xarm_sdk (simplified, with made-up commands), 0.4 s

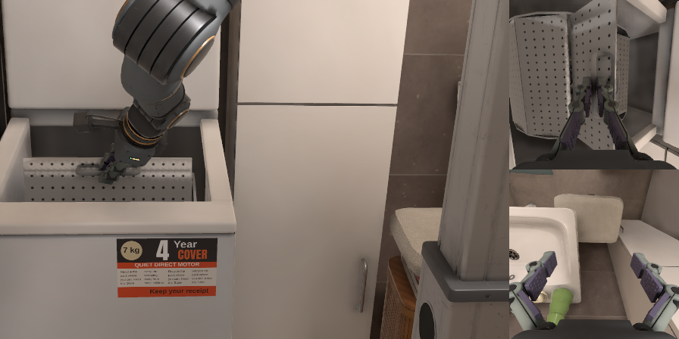R 532 -215 1015, 0 0 -100, 0 100 0, 106. L 381 494 841, 57 38 -73, 79 1 62, 7. Camera -917 410 1408, 91 -11 -40, -10 -99 4
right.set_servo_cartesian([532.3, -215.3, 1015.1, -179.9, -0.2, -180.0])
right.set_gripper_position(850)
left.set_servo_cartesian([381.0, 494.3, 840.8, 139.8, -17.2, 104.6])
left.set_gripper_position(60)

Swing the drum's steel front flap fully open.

right.set_servo_cartesian([531.7, -215.0, 1015.5, -179.9, -0.2, -180.0])
left.set_servo_cartesian([349.0, 495.7, 832.1, 136.7, -17.1, 105.5])
left.set_gripper_position(0)
